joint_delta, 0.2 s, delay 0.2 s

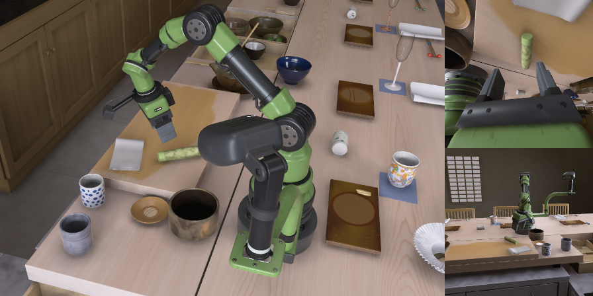R joints 12 46 90 -34 68 119, 308 -103 1063, -25 -17 -95, 64 -76 -3, 60. Camera -32 785 1683, 17 -80 -58, -97 -25 6

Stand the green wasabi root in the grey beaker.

R532566464498464566500
